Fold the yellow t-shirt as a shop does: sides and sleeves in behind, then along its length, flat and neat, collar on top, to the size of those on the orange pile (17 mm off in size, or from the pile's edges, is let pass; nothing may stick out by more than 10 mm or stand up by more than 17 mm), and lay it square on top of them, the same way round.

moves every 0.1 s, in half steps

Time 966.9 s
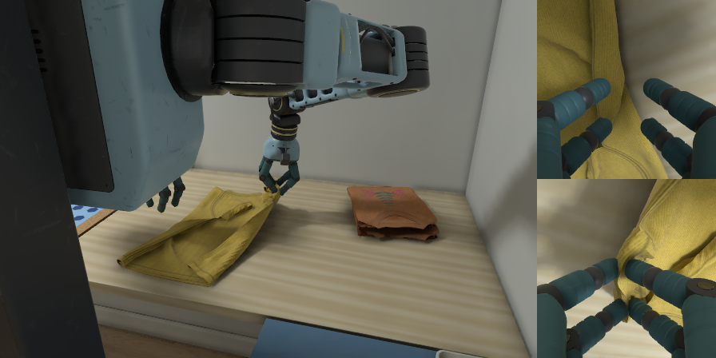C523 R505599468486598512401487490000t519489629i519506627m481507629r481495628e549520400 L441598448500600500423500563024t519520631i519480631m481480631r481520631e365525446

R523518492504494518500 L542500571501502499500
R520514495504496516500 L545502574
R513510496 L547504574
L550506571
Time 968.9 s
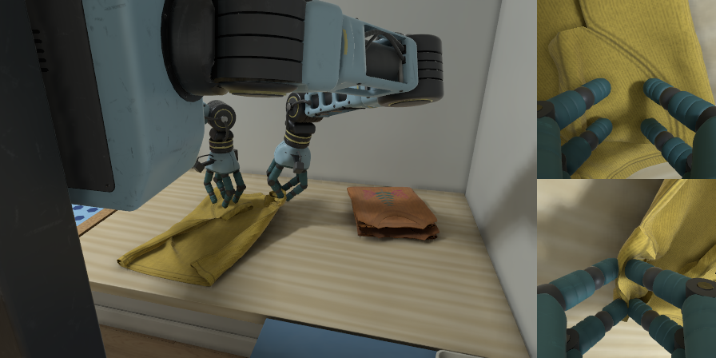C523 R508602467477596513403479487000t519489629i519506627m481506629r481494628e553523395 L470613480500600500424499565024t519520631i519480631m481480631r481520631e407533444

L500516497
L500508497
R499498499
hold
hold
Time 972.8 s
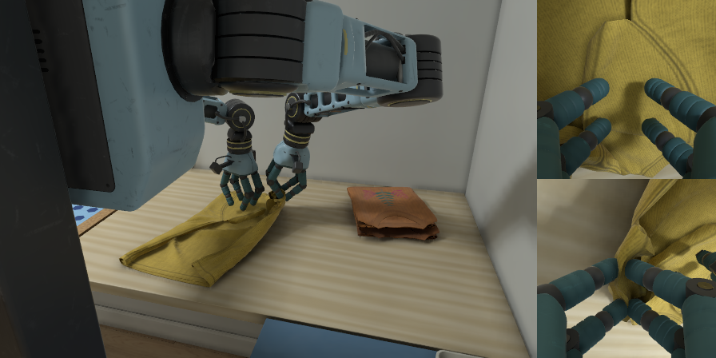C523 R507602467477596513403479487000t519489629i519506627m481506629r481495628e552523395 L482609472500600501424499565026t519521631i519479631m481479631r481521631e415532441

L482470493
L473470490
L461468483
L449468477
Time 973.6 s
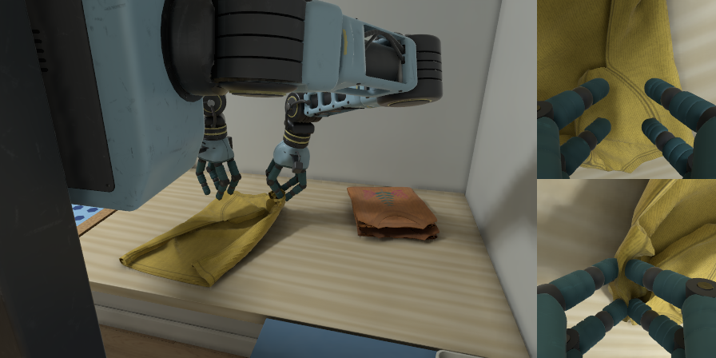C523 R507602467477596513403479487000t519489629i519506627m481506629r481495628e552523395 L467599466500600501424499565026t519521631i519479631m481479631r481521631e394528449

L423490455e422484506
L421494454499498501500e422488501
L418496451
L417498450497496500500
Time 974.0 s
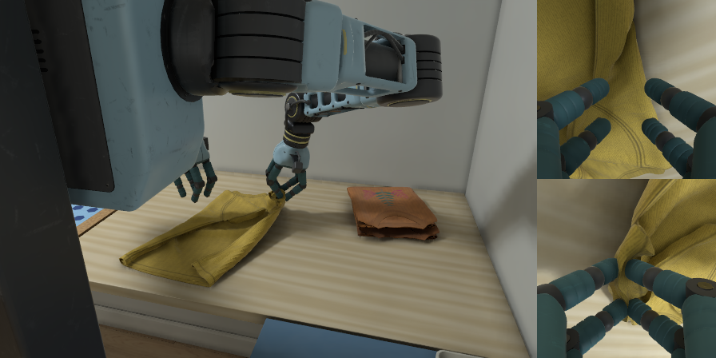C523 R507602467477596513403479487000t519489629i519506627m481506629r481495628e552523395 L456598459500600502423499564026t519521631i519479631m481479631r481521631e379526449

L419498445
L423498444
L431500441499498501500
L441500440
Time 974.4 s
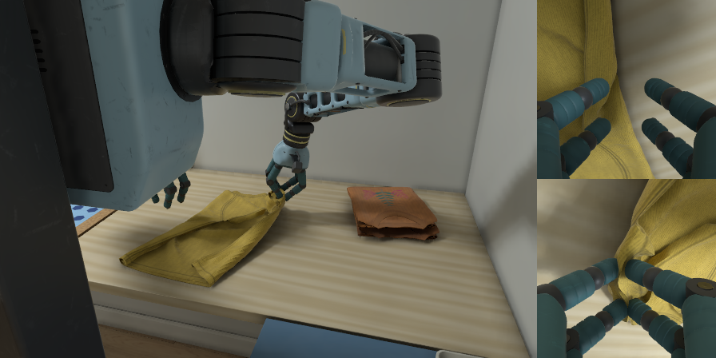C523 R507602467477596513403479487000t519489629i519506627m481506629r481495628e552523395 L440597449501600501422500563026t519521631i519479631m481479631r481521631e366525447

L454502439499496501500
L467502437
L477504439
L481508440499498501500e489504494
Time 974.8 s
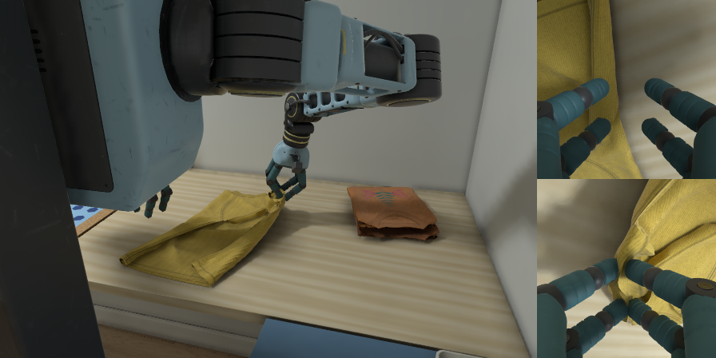C523 R507602467477596513403479487000t519489629i519506627m481506629r481495628e552523395 L434598440501600501421500562026t519521631i519479631m481479631r481521631e359526444

L485512445e494504497
Re497494506 L488514448500498500500
L491514453500498500500
L491514456500496500500
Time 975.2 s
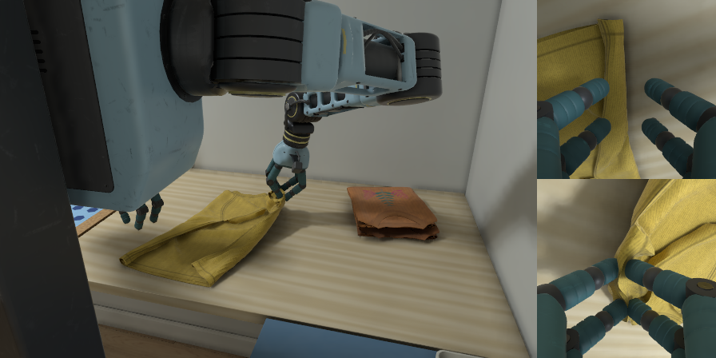C523 R507602467477596513403479487000t519489629i519506627m481506629r481495628e552522396 L431600430500600501421500561026t519521631i519479631m481479631r481521631e358527443

L492514460
L495514463
L496514465
L496512467
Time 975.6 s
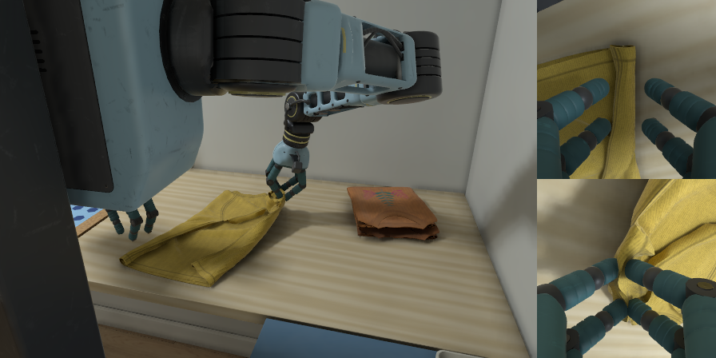C523 R507602467477596513403479487000t519489629i519506627m481506629r481495628e552522396 L430603424500600501420500560026t519521631i519479631m481479631r481521631e359529442

L497508477
hold
L501500496500498500500
hold
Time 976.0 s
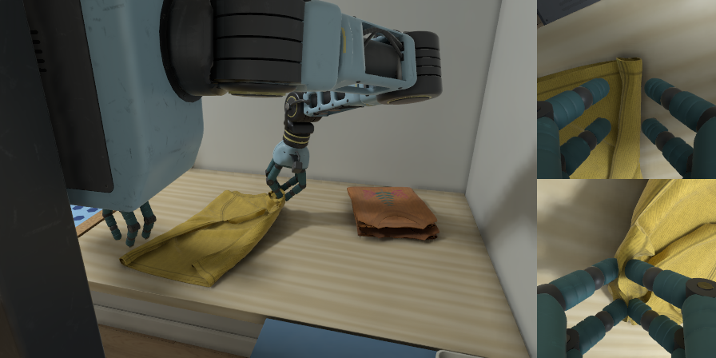C523 R507602467477596513403479487000t519489629i519506627m481506629r481495628e552522396 L430604421500600501420500560026t519521631i519479631m481479631r481521631e359531442

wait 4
L499500499
hold
hold
R499494499500500497500
R499490499499502493500
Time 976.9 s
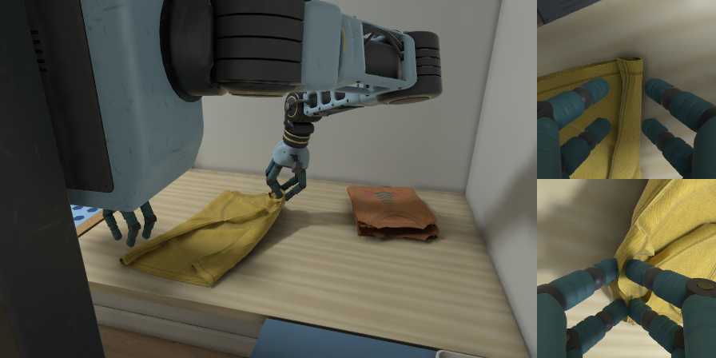C523 R507602467477597513403479487000t519489629i519506627m481506629r481495628e552522396 L430604421500600501419500559026t519521631i519479631m481479631r481521631e359531442

R496484499499502490500
R494484497497502489500
R492482500499502487500
R490482498497504486500
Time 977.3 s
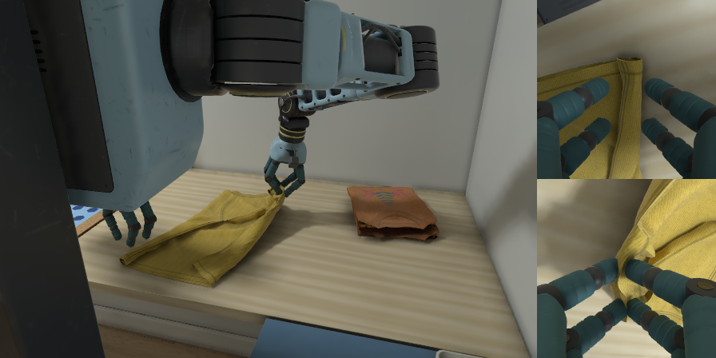C523 R507599467484598512402485489000t519489629i519506627m481506629r481494628e551520398 L430604421500600501419500559026t519521631i519479631m481479631r481521631e359531442

R487482501496504484500r500533473
R484482501496504482500
R479482504495504480500
R475482503495506477500
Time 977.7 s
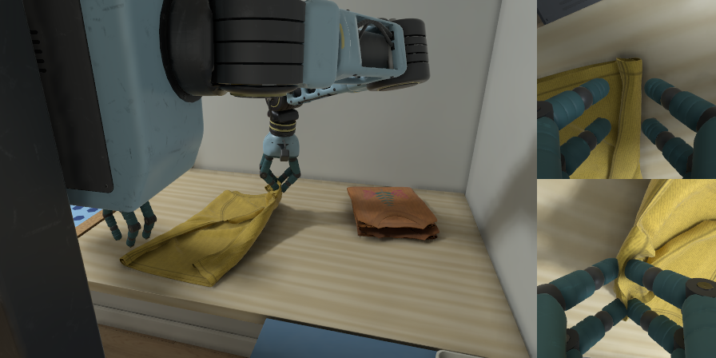C523 R505596468494599510401495491000t519489629i519506627m481506629r481494628e548518401 L430604421500600501419500559026t519521631i519479631m481479631r481521631e359531442

R469486505495506474500
R465490504495506474500
R455494508495504474500
R445500509495502474500
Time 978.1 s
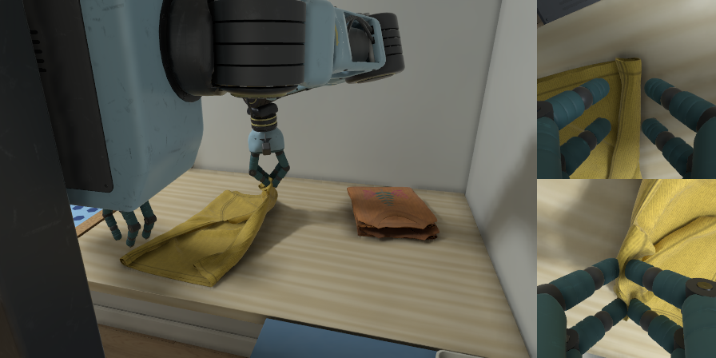C523 R499594469509599507401509495000t519489629i519505627m481505628r481494628e540516408 L430604421500600501419500559026t519521631i519479631m481479631r481521631e359531442

R432506511493502473500m500467473
R424514511493500476500
R425524509496496487500
R429532508497490500500
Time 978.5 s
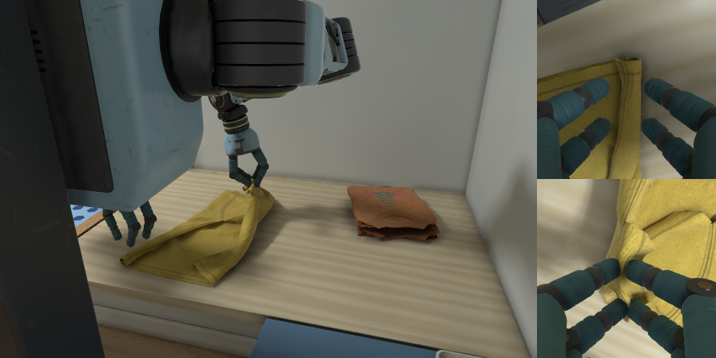C523 R487597472522597502403522494000t519489629i519505627m481505628r481494628e524518417 L430604421500600501419500559026t519521631i519479631m481479631r481521631e359531442

R443538505498488510500
R458542502497488514500 L503500497
R470538501498488516500
R477534500497490517500
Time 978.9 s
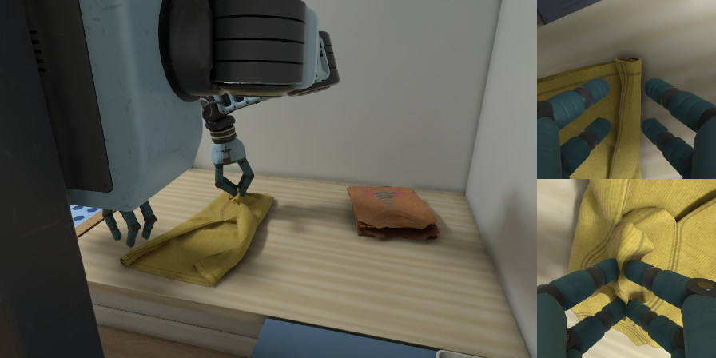C523 R479603473516599502402516487000t519489629i519505627m481505628r481494628e518523418 L430604421500600501419500559026t519521631i519479631m481479631r481521631e359531442

R484530501498490516500
R492526500498492516500
R496526499500494514500
R500524497500496514500
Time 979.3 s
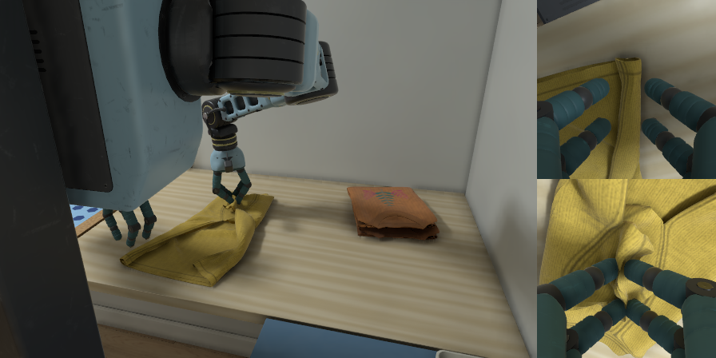C523 R476608473508600501402508482000t519489629i519505627m481505628r481494628e518526417 L430604421500600501419500559026t519521631i519479631m481479631r481521631e359531442

R503524497500498511500
R503522497498498510500
R501514499
hold
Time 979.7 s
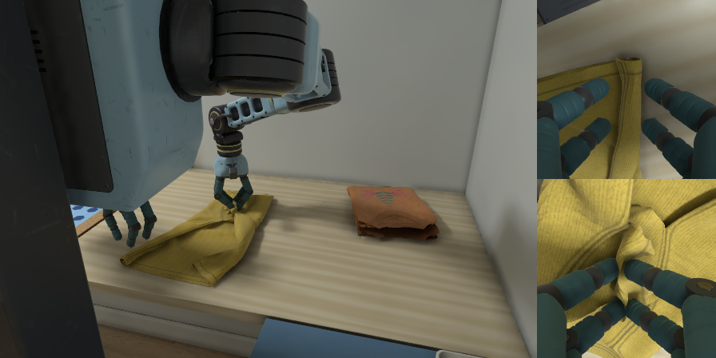C523 R476613473501600500402501481000t519489629i519505627m481505628r481494629e519529416 L430604421500600501419500559026t519521631i519479631m481479631r481521631e359531442

hold
R500498497501500501500
hold
R503500497
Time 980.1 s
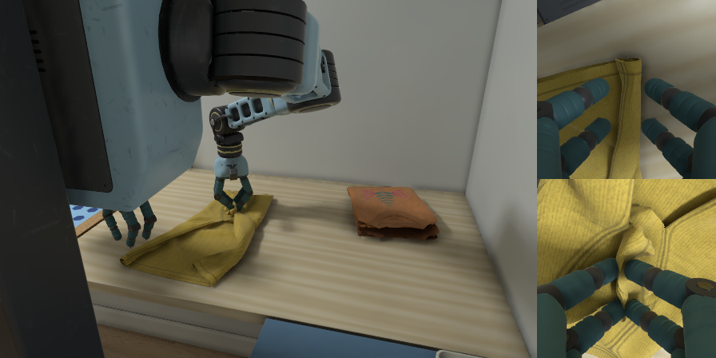C523 R476613473500600501402500480000t519489629i519505627m481505628r481494628e519529416 L430604421500600501419500559026t519521631i519479631m481479631r481521631e359531442

hold
hold
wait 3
R500498497
hold
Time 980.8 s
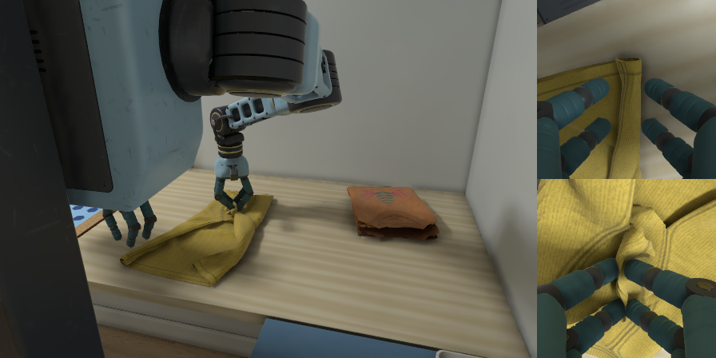C523 R476613473500600501402500481000t519489629i519505627m481505628r481494628e520529416 L430604421500600501419500559026t519521631i519479631m481479631r481521631e359531442

hold
hold
hold
hold
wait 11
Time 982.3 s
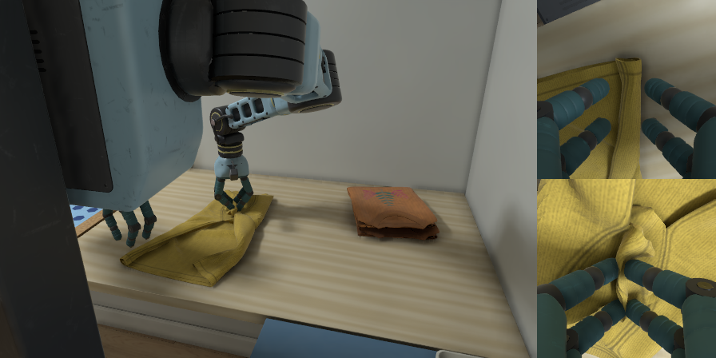C523 R476613473500600501402500480000t519489629i519505627m481505628r481494628e520529416 L430604421500600501419500559026t519521631i519479631m481479631r481521631e359531442

hold
hold
hold
hold
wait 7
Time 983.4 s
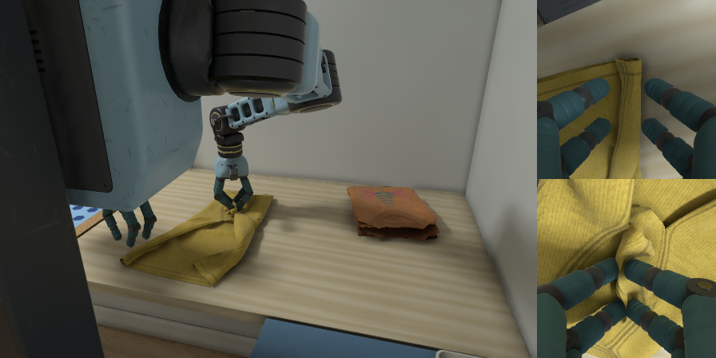C523 R476613473500600501402500480000t519489629i519505627m481505628r481494628e520529416 L430604421500600501419500559026t519521631i519479631m481479631r481521631e359531442

hold
hold
hold
hold
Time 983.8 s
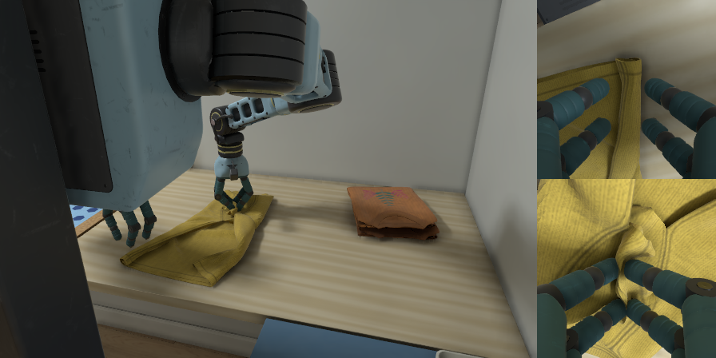C523 R476613473500600501402500481000t519489629i519505627m481505628r481494628e520529416 L430604421500600501419500559026t519521631i519479631m481479631r481521631e359531442

hold
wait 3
R500502497
R500506497
R500510497
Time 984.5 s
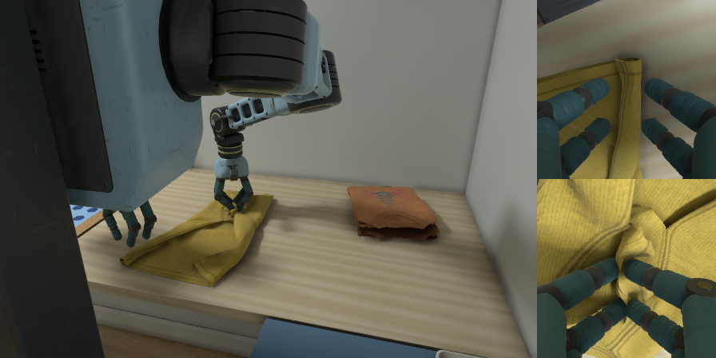C523 R476613473500600501402500481000t519489629i519505627m481505628r481494628e519529416 L430604421500600501419500559026t519521631i519479631m481479631r481521631e359531442

R501512499
R500512500
R499510499
R499508499
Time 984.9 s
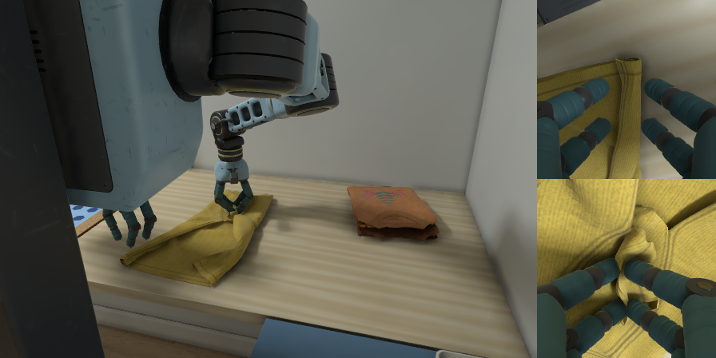C523 R476615473500600501402500481000t519489629i519505627m481505628r481494628e518530416 L430604421500600501419500559026t519521631i519479631m481479631r481521631e359531442

R499508499
R497506500
R496504501
R494504503500500500500
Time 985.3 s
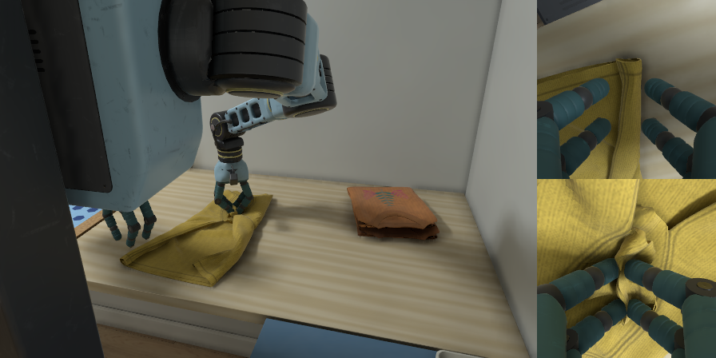C523 R476616473500600501402500480000t519489629i519505627m481506628r481494628e517531416 L430604421500600501419500559026t519521631i519479631m481479631r481521631e359531442

R491502506
R490502504
R489502506
R489502506
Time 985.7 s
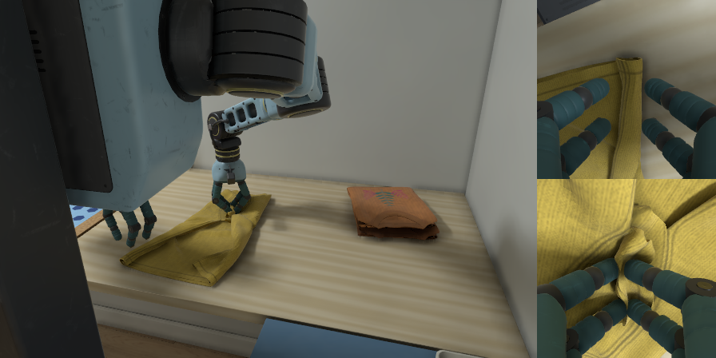C523 R474616474500600500402500480000t519489629i519505627m481506628r481494628e515531416 L430604421500600501419500559026t519521631i519479631m481479631r481521631e359531442

R489502506
R487502507
R487502507
R489502506
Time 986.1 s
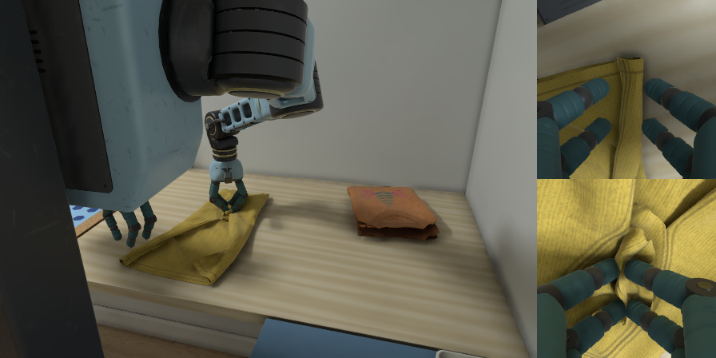C523 R472616476500600500402500480000t519489629i519505627m481505628r481494628e512532417 L430604421500600501419500559026t519521631i519479631m481479631r481521631e359531442

hold
hold
hold
hold
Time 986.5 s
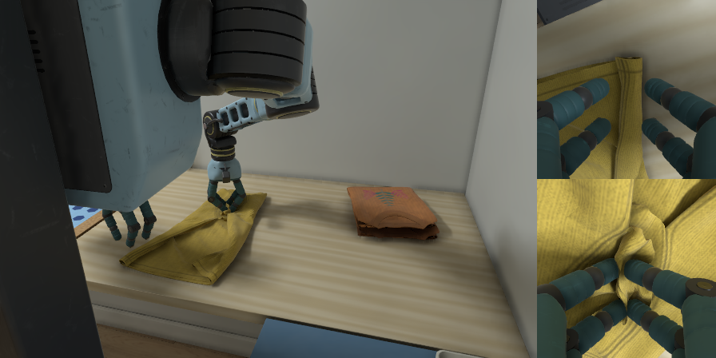C523 R471616476500600500402500480000t519489629i519505627m481506628r481494628e511532417 L430604421500600501419500559026t519521631i519479631m481479631r481521631e359531442

hold
hold
hold
hold
hold
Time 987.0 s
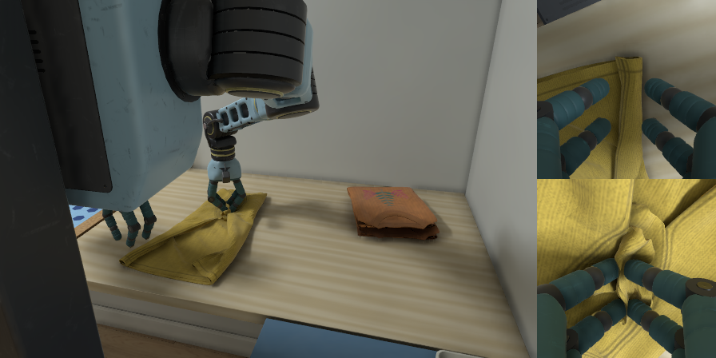C523 R471616477500600500402500480000t519489629i519505627m481506628r481494628e510532417 L430604421500600501419500559026t519521631i519479631m481479631r481521631e359531442

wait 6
L500504500t500502500i500498500m500498500r500502500
L499508499
L499512499500498500500
L496514499500496500500
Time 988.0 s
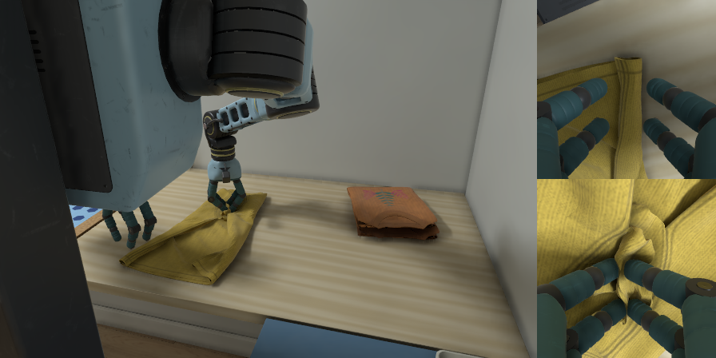C523 R471616477500600500402500480000t519489629i519505627m481506629r481494628e511532417 L430605421500600501419500559030t519523631i519477631m481477631r481523631e359531442

L496518499500496500500
L496524499500496500500
L499526499500494500500
L500528500500494500500
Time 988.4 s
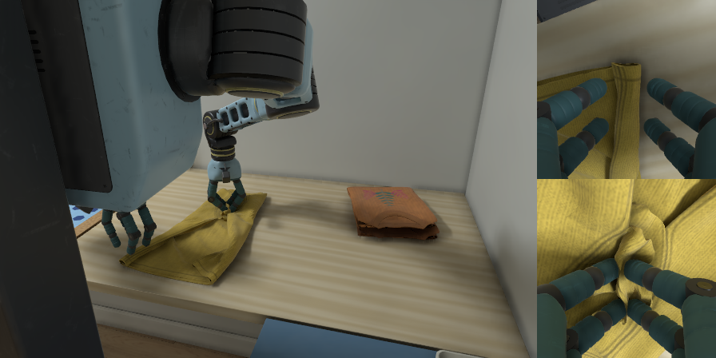C523 R471616477500600500402500480000t519489629i519505627m481506629r481494628e511532417 L429609421500600500417500556030t519523631i519477631m481477631r481523631e359533441

L500528500
L500526500
L501522499
L501520499
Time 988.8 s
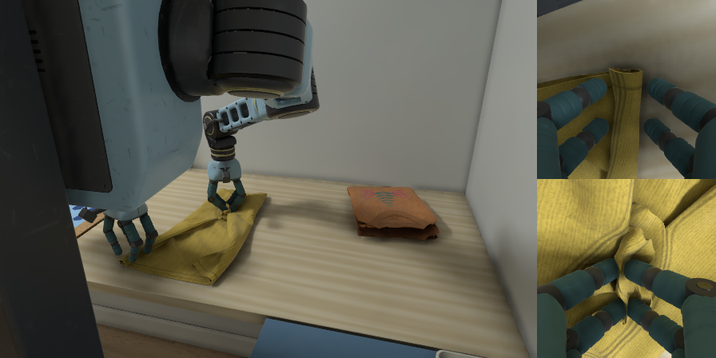C523 R471616477500600500402500480000t519489629i519505627m481506629r481494628e511532417 L429613422500600500417500555030t519523631i519477631m481477631r481523631e359535440

L500516497
L499512499e504500501
L501506499
hold
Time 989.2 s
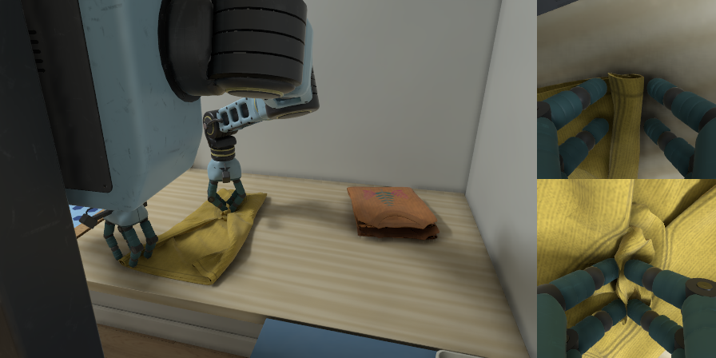C523 R471616477500600500402500480000t519489629i519505627m481506628r481494628e510532417 L429616422500600500417500555030t519523631i519477631m481477631r481523631e360536441

L501500499
hold
hold
hold
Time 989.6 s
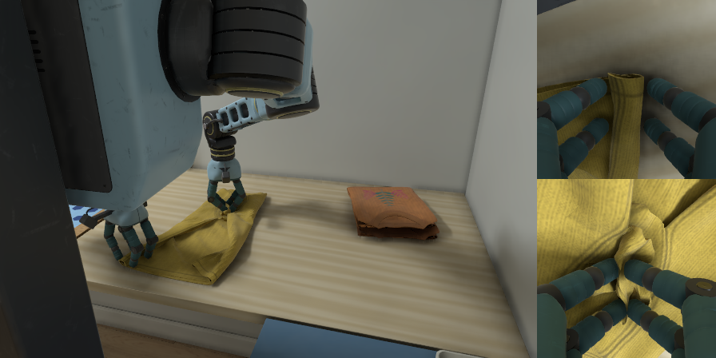C523 R471616477500600501402500480000t519489629i519505627m481506628r481494628e511532417 L429616422500600500417500555030t519523631i519477631m481477631r481523631e360536441

L501500499
hold
hold
hold
hold
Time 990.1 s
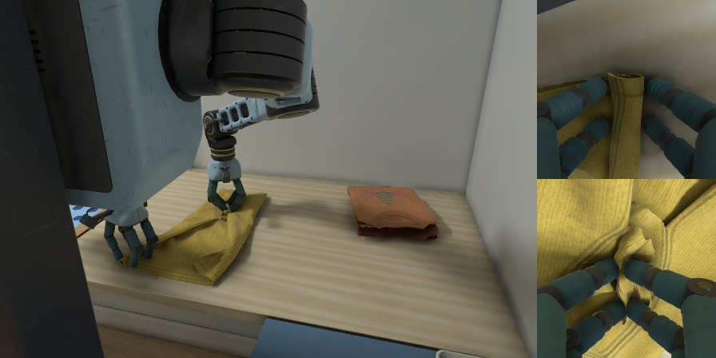C523 R471616477500600500402500480000t519489629i519505627m481505628r481494628e511532417 L429616422500600500417500555030t519523631i519477631m481477631r481523631e360536441

hold
hold
hold
hold
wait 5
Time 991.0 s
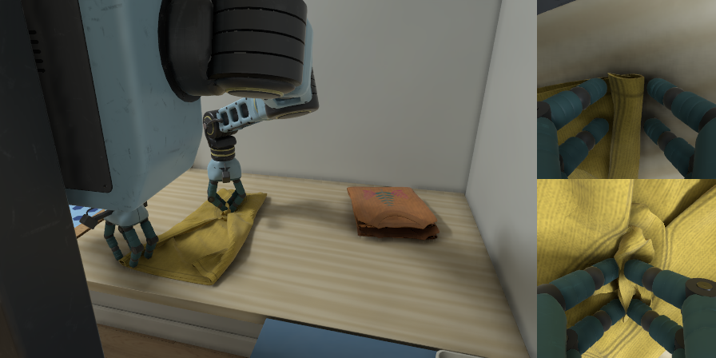C523 R471616477500600500402500480000t519489629i519505627m481506628r481493629e510532417 L429616422500600500417500555030t519523631i519477631m481477631r481523631e360536441

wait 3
Lt500497499i500503499m500503499r500496499
Lt500491497i500512496m500512496r500488496
Lt500497499i500504499m500505499r500495499
Lt500492498i500512496m500512496r500488496
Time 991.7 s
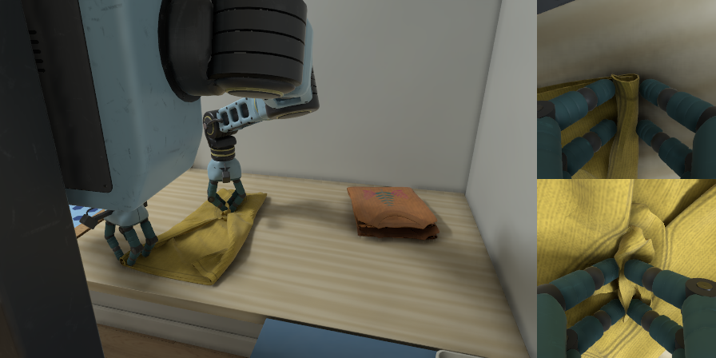C523 R471616477500600500402500480000t519489629i519505627m481506629r481493629e510532417 L429616422500600500417500555018t519518630i519484629m481484629r481516629e360536441

Lt500486495i500521491m500521491r500479491
Lt500477489i500533481m500532481r500468481
Lt500478488i500531480m500531479r500469479
Lt500480489i500528481m500530480
Lt500479488i500530479m500532478r500468478
Lt500478488m500532477r500468477
Li500530478
Lm500533476r500467476
Lt500477487i500531478
hold
hold
Li500531477r500467475
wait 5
L503500497
hold
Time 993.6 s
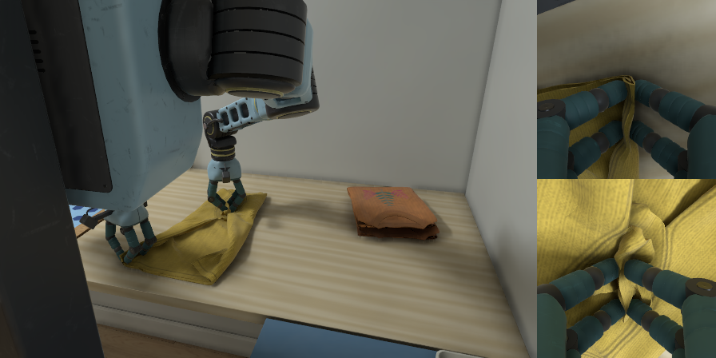C523 R471616477500600500402500480000t519489629i519505627m481506629r481493629e511532417 L429616422500600500417500555000t519510628i519494627m481492628r481508628e360536441

hold
hold
L501494499500498500500
L501488496
L503482494
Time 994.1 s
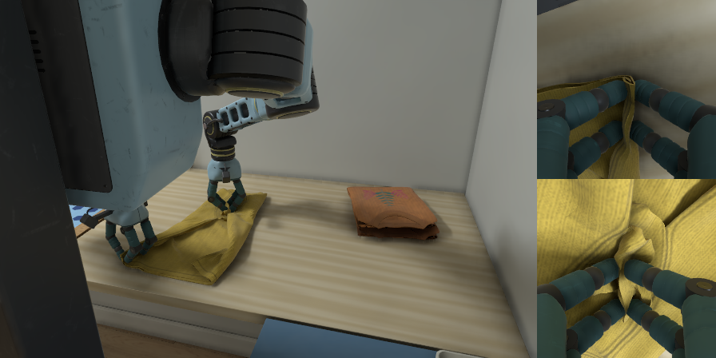C523 R471616477500600500402500480000t519489629i519505627m481506629r481493629e511532417 L429616421500600500416500555000t519510628i519494627m481492628r481508628e360536441

L504480493500496500500
L506478492
L507478490500494500500
L511474486500494500500
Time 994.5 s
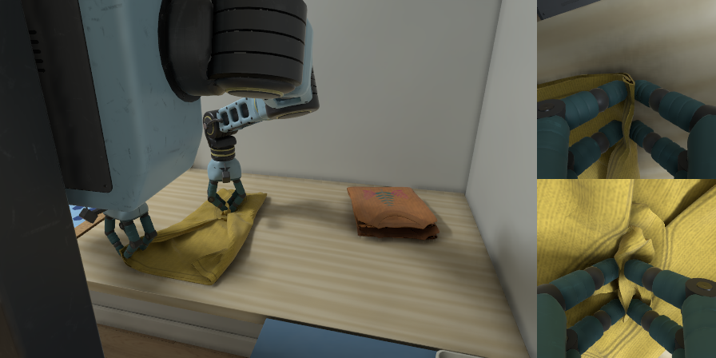C523 R471616477500600500402500480000t519489629i519505627m481506629r481493629e511532417 L430612420500600500415500553000t519510628i519494627m481492628r481508628e360535441

L516472485500492500500e507516496
L523472480500492500500e509540483
L529476478500490500500e510564470
L531482478500490500500e516574462
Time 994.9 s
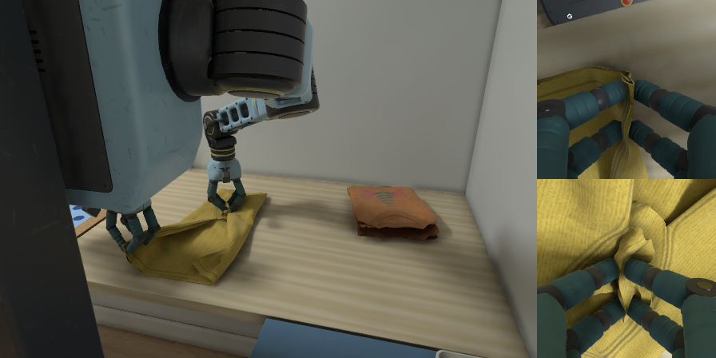C523 R471616477500600500402500480000t519489629i519505627m481506629r481493629e511532417 L433607417500600500413500549000t519510628i519494627m481492628r481508628e361540439

L534492478500488500500e522578456
L537502478501490501500e529576455
L540508478501490501500e532570458
L537512481501490499500e532556461
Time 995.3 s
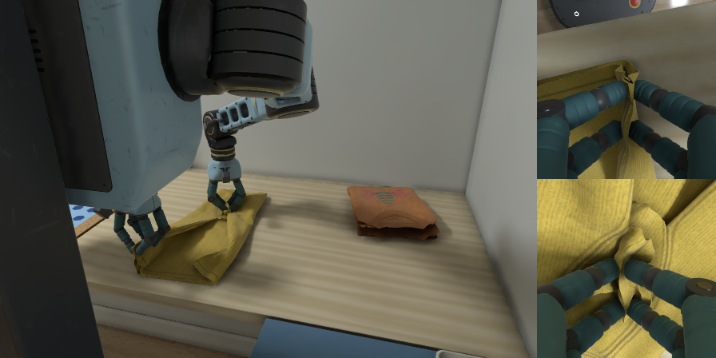C523 R471616477500600500402500480000t519489629i519505627m481506629r481493629e510532417 L439607414500600500410499543000t519510628i519494627m481492628r481508628e366554432

L531514483501490499500e526544466
L523518489e519532473
L516520490500494500500e514524480
L513520493e509516486
